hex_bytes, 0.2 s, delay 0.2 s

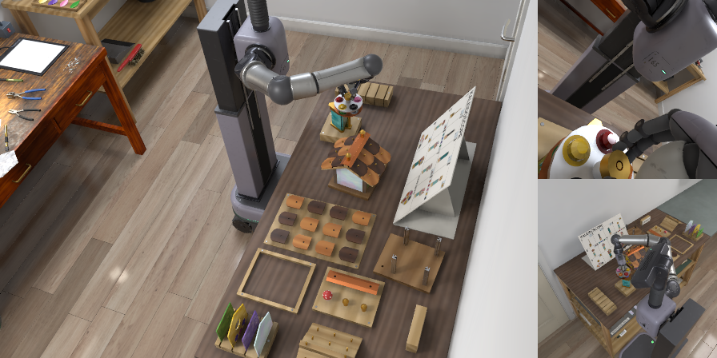R 99 1333 1440, 1 100 0, -66 1 75, 21, tips 12 21 104, 20 55 105, 5 55 105, -8 34 55. Base. Camera 1527, -10 77 63, 99 13 0

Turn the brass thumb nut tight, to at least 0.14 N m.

80280580280180ED11F028068287EC7F87EA7F68017EE7F48008017EC800800800
